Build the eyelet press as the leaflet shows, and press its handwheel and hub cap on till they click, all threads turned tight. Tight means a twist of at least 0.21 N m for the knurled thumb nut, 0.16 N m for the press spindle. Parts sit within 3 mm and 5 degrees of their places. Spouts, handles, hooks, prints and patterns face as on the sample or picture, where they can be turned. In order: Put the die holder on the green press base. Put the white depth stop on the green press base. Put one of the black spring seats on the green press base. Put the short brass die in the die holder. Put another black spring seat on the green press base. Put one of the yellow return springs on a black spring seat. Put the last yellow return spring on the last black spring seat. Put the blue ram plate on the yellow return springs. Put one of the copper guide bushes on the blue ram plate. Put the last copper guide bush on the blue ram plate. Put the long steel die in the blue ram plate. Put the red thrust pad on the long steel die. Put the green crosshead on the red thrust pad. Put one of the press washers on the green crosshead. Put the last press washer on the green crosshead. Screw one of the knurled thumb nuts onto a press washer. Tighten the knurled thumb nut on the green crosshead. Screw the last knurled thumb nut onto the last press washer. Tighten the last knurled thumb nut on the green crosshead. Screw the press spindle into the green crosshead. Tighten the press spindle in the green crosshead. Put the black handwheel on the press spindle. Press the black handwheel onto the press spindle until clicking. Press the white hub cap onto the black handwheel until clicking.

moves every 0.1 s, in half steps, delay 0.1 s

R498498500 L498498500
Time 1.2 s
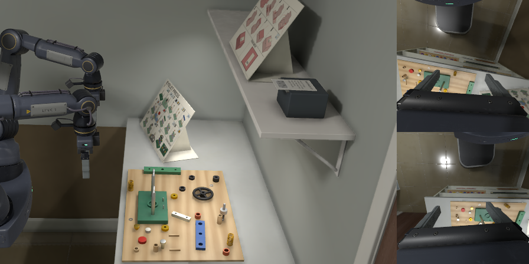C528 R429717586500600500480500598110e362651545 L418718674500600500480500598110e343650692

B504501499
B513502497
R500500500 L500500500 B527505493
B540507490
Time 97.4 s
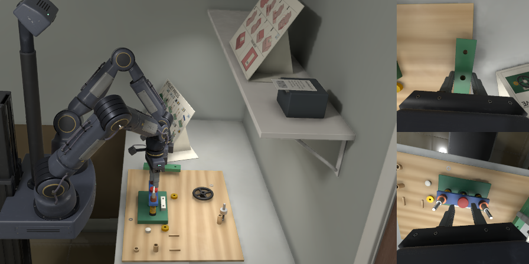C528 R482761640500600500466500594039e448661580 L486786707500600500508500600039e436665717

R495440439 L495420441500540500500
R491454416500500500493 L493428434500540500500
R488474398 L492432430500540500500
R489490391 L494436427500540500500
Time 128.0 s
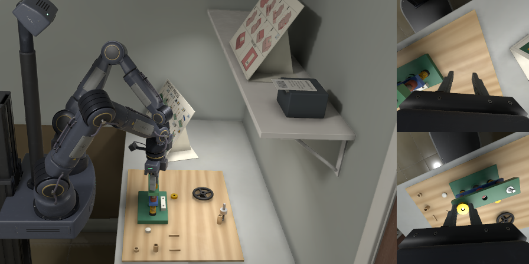C528 R483759626500600500538500593026e439656577 L484773689500600500542500591044e432661713

R498498499500610500500
R498498499500610500500e492494517
R498498499500612500500
R498498499500608500510
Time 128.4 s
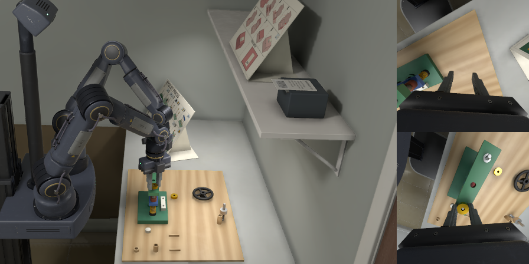C528 R483759626500600500588500548026e438655580 L484773689500600500542500591044e432661713

R498498500500610500508
R498498500500602500500
R498498500500568500500
R498500499500526500500
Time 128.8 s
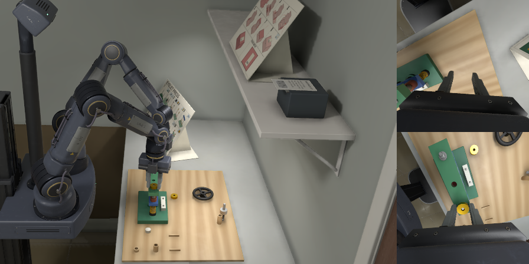C528 R483759626500600500595500468036e435653585 L484773689500600500542500591044e432661713

R498500499
hold
hold
hold
R498498499500456500500
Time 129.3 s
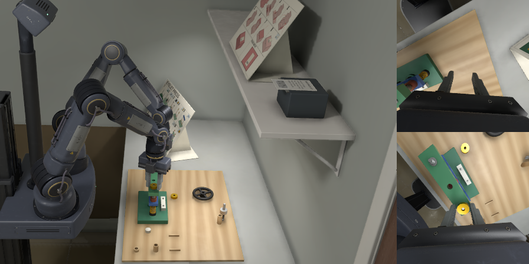C528 R482760626500600500593500464034e435653586 L484773689500600500542500591044e432661713

R498498499500412500500
R500498498500390500500
R500500500500390500500
R498500500500388500500e518512473
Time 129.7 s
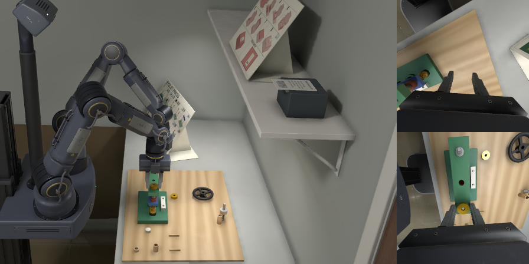C528 R483759626500600500598500522034e436654583 L484773689500600500542500591044e432661713

R498500499500388500500
R498498499500388500500
R498498500500390500500
R498498500500388500500
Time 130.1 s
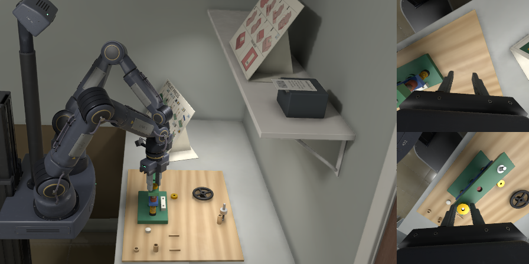C528 R483759626500600500553500585034e439656578 L484773689500600500542500591044e432661713

R498500499500388500500
R498500499500388500500
R498500499500388500500
R498498500500388500500
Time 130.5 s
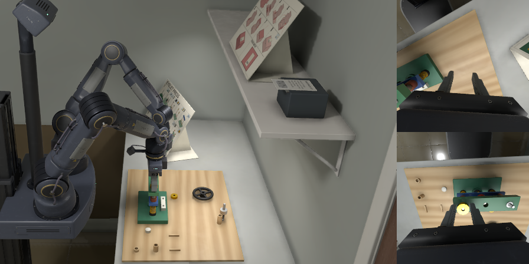C528 R483759626500600500466500594034e442659573 L484773689500600500542500591044e432661713

R498498500500390500500e519518477
R498498500500386500500
R500500498500388500500
R498500500500388500500
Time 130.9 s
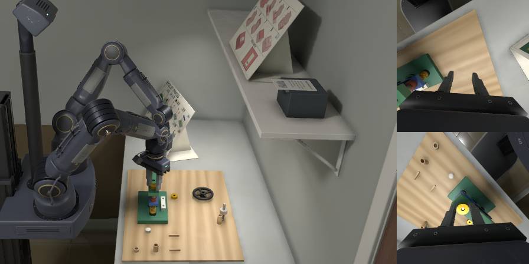C528 R483759626500600500414500551034e445661569 L484773689500600500542500591044e432661713

R498500500500390500500
R498498500500388500500
R500498498500388498500
R498500499500388498500e519524479
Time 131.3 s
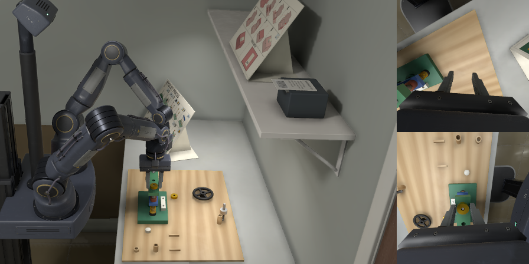C528 R483759626500600500403500474034e448665565 L484773689500600500542500591044e432661713

R498500500500390500500
R498500500500386500500
R498498500500388500500
R496498499500388500500
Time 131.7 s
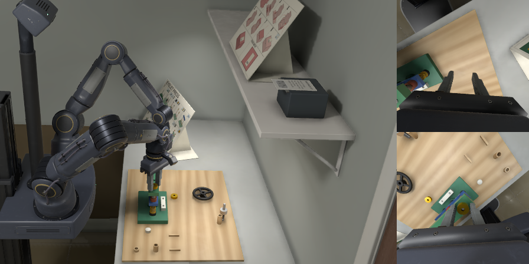C528 R483760626500600500459500409034e452671560 L484773689500600500542500591044e432661713

R498498500500388500500e522532480
R498500500500390500500
R498500500500388500466
R498498499500388500500
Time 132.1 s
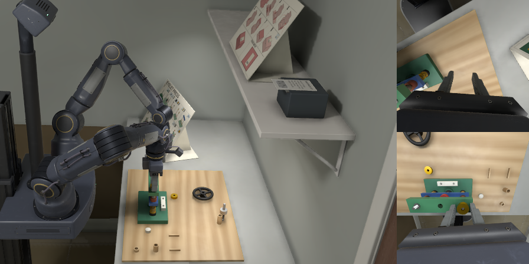C528 R483760626499600500527500404034e455675557 L484773689500600500542500591044e432661713

R498498499500394500500
R498500500500430500500e515526488
R498500500
hold
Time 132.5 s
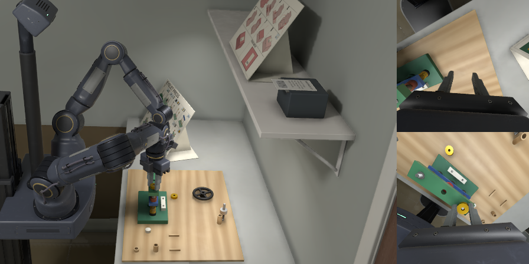C528 R483759626499600500577500436026e458680554 L484773688500600500542500591044e432661713

R498500500500500500500
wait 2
R498500500500546500500
R498500500500590500500
R498500500500614500500
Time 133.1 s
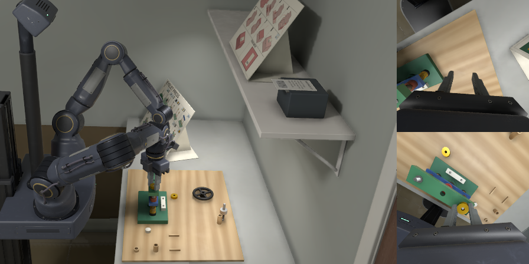C528 R483759626499600500562500422026e458680554 L484773688500600500542500591044e432661713

R498500500500614498500
R498500500500616498500e484472518
R498500500500616500500
R498500500500614500500
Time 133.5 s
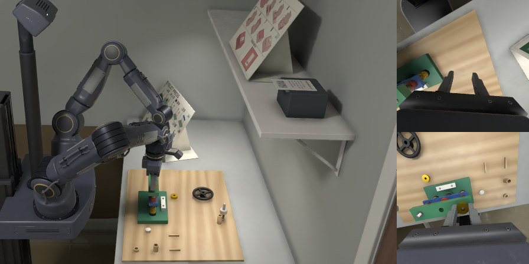C528 R483759626500600500476500403026e453672559 L484773688500600500542500591044e432661713

R500500500500616500500
R500500498500614500500
R500500498500616500500
R500500498500616500500e486482518
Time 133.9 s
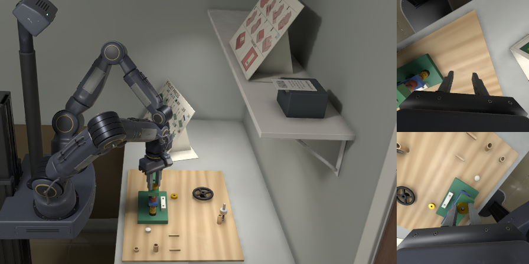C528 R483759626500600500419500442026e450668562 L484773689500600500542500591044e432661713

R498500499500616500500
R498500499500618500500
R498500499500616500500
R498500499500616500500
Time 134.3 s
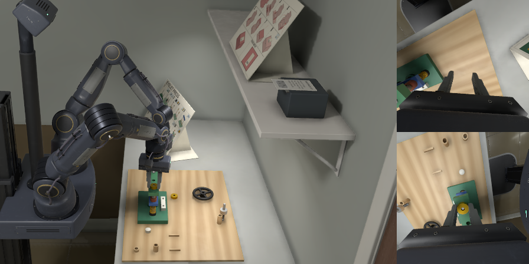C528 R483759626500600500402500520026e447664567 L484773689500600500542500591044e432661713

R498500499500616500500
R498500499500616500500
R498500499500616500500e492490517
R498500499500614500500
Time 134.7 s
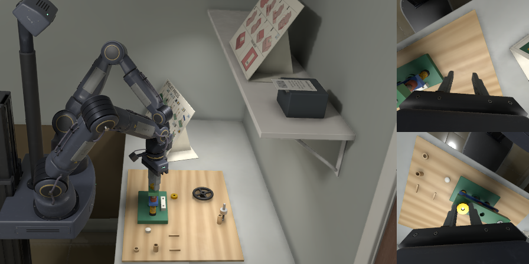C528 R483760626500600500448500585026e443660572 L484773689500600500542500591044e432661713

R496500499500614500500
R496500499500616500500
R496500499500616500500
R496500499500616500500
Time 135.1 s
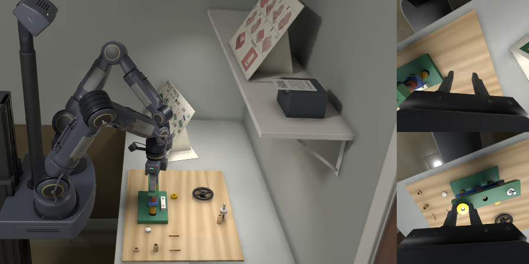C528 R483760626500600500526500597026e441658575 L484773689500600500542500591044e432661713

R496500499500614500500
R496500499500614500500
R496500501502616500500
R496500501502618500500e490494519
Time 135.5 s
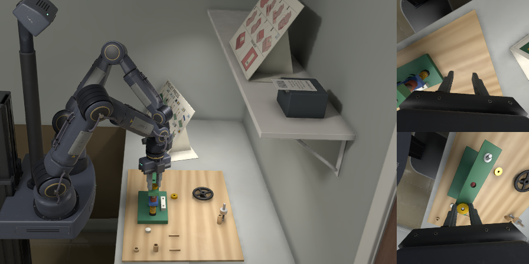C528 R483760626500600499588500548026e438655580 L484773689500600500542500591044e432661713

R496500501500616500510
R496500501500616500508
R498500500500608500500
R498500500500570500500
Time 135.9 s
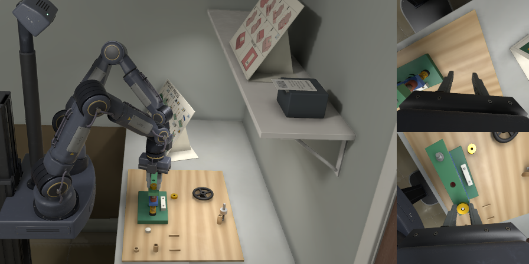C528 R482760626499600500595500468035e436654584 L484773689500600500542500591044e432661713

hold
hold
hold
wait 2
R498498499500456500500
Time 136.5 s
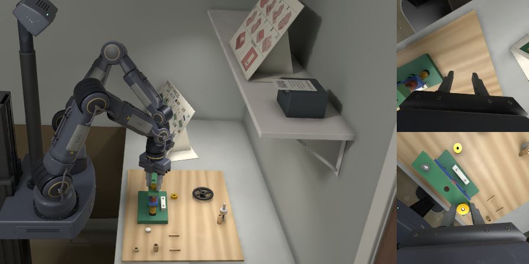C528 R483760626499600500586500450034e435653587 L484773689500600500542500591044e432661713

R498498499500410500500
R498500499502388500500
R498500500502384500500
R498498500500382500500e518512473
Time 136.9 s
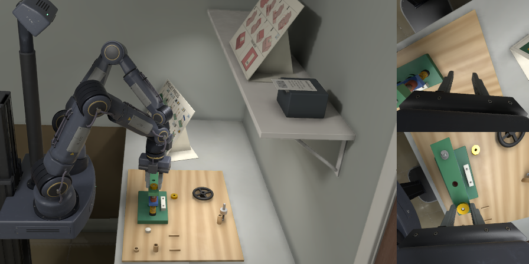C528 R483760626500600500600500496034e436654584 L484773689500600500542500591044e432661713

R498498500500386500500
R500500498500386500500
R498500499500384500500
R498498499500384500500
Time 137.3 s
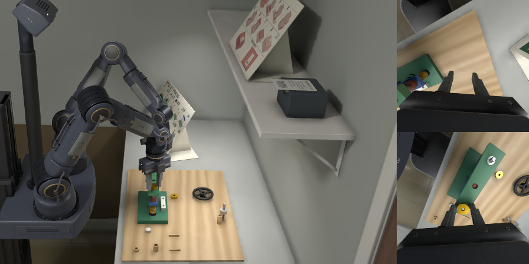C528 R483760626500600500563500578034e440657578 L484773689500600500542500591044e432661713

R498498499500386500500
R498500500500384500500
R498500500500384500500
R498500500500384500500e518516475
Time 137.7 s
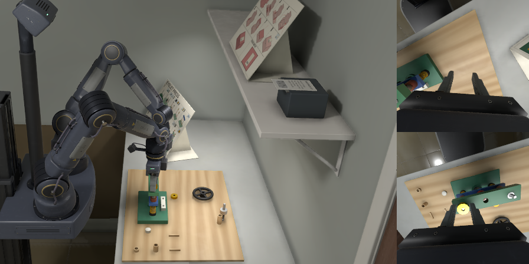C528 R483760626500600500498500600034e441658575 L484773689500600500542500591044e432661713

R498498499500386500500
R498498499500386500500
R498498500500386500466
R498500500500384500500
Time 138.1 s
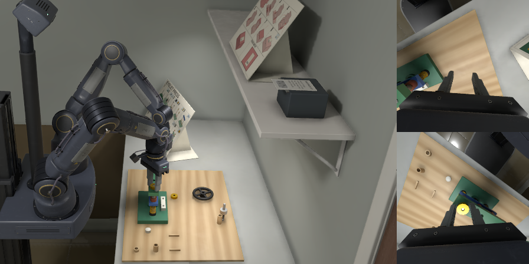C528 R483760626500600500419500559034e445662569 L484773689500600500542500591044e432661713

R500500500500392500500
R500500498500430500500
hold
R498498500
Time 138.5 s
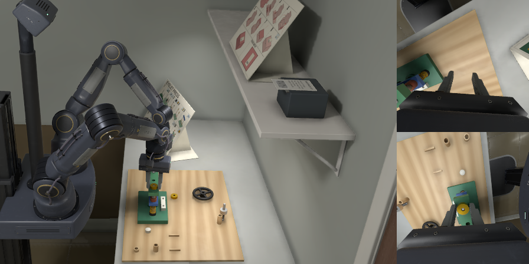C528 R483760626500600500400500503028e447664567 L484773689500600500542500591044e432661713

hold
hold
hold
R498498500500544500500
R498498500500590498500e493490512
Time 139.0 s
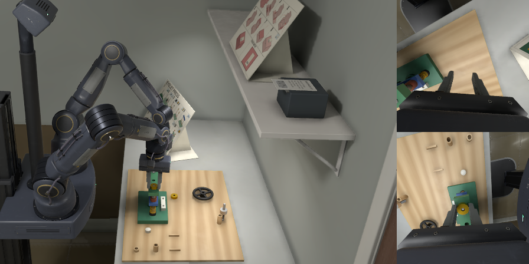C528 R483760626500600500401500511027e447664567 L484773688500600500542500591044e432661713

R498498500500614498500
R498498500500614500500
R498498499500616500500
R498498499500614500500
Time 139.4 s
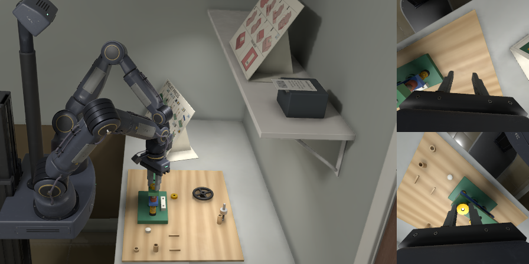C528 R483760626500600500440500580026e444660571 L484773689500600500542500591044e432661713

R498498499500614500500
R498498499500614500500
R498498499500614500500
R498498499500616500500
